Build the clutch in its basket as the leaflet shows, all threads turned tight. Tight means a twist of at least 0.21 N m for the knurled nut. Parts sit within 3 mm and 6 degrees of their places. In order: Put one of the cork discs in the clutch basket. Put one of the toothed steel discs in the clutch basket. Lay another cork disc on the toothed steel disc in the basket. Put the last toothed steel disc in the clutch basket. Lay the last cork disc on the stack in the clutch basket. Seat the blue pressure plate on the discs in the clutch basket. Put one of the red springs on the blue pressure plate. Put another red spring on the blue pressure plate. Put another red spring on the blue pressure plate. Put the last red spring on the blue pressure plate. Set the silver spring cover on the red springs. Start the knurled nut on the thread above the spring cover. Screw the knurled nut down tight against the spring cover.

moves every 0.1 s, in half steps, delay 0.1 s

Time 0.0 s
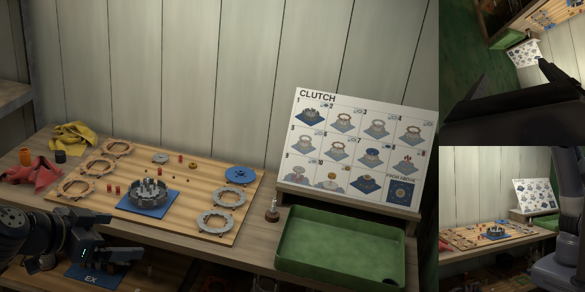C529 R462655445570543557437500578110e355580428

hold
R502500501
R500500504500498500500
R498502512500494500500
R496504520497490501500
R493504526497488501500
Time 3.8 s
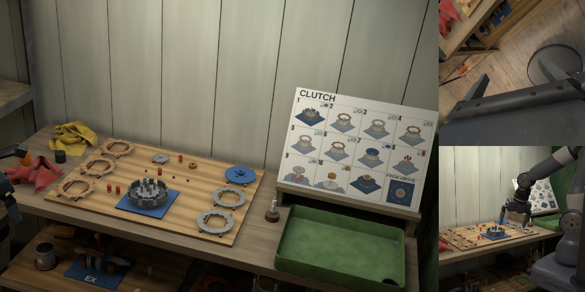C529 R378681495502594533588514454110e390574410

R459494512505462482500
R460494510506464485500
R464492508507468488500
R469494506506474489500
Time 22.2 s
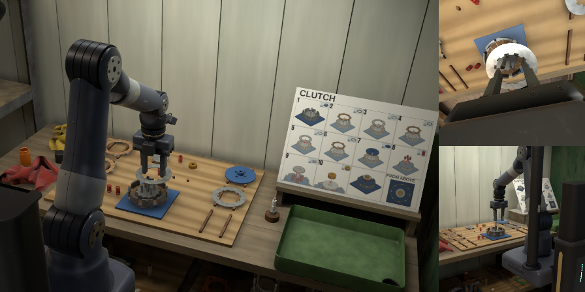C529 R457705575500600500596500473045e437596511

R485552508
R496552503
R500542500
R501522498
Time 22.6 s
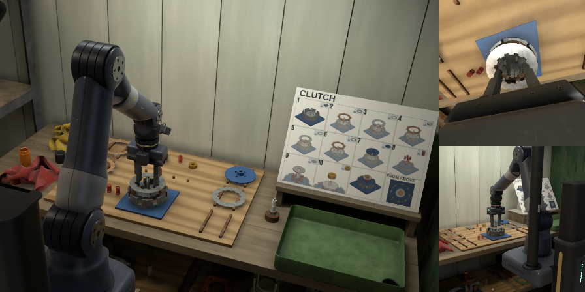C529 R455717576499600500596501472045e438599518

hold
hold
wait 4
R501508498
R501516498
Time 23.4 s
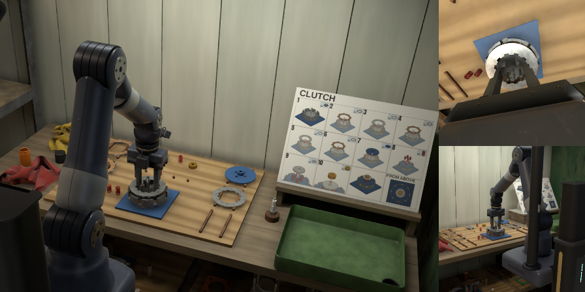C529 R455717576499600501596501472045e438599518

R501518498
R501514498
R501508498
hold
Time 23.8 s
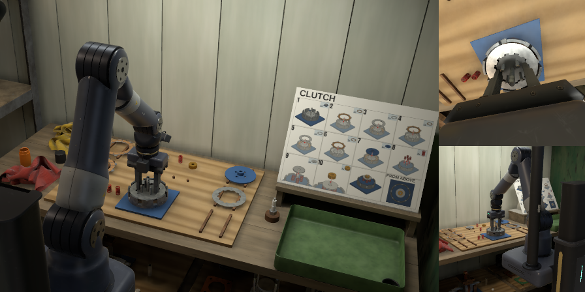C529 R455721576499600500596501472045e439600521

hold
hold
R501500498500500500495
hold
hold
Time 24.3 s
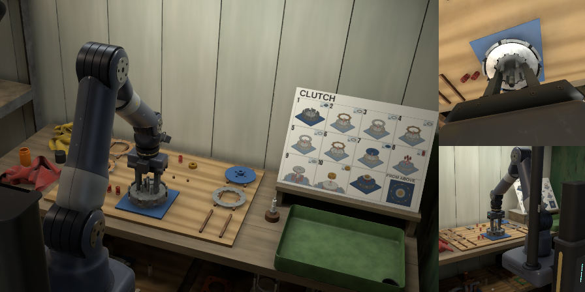C529 R456721576500600500596500472040e439600521

hold
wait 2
R500482500
R500460500
R497434501
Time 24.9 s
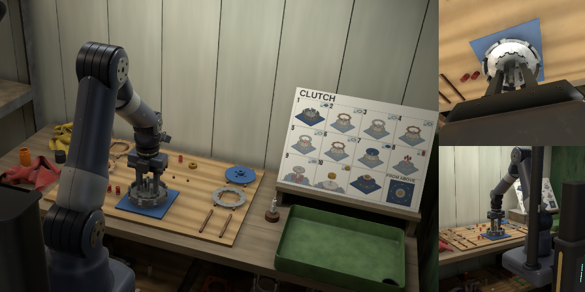C529 R455718576499600500596501472040e438599518

R494422503
R481434515
R465458531500500500507
R444486552
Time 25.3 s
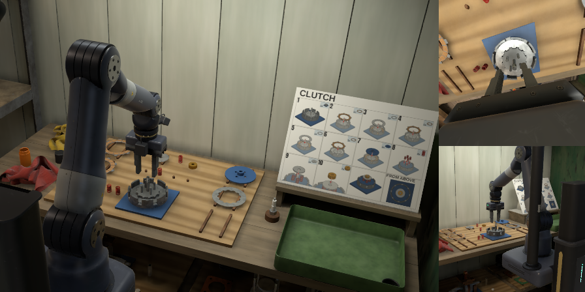C529 R452704579500600501596501472040e435596512

R429504564
R423518570
R421526571500502500500
R420532572
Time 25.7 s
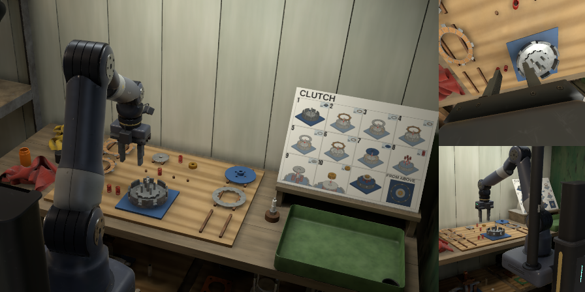C529 R437706593500600500596500472047e430601524

R423532570
R424530568
R424530568
R433534561
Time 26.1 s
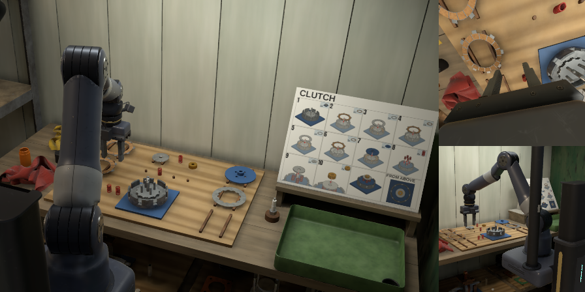C529 R420713608501600500596499471047e423610538

R444536549
R461534534
R478530520
R493518510
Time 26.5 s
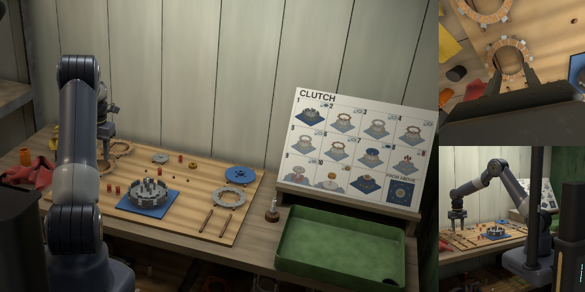C529 R409721618501600500596499471047e418618547

hold
hold
R502498496
hold
hold
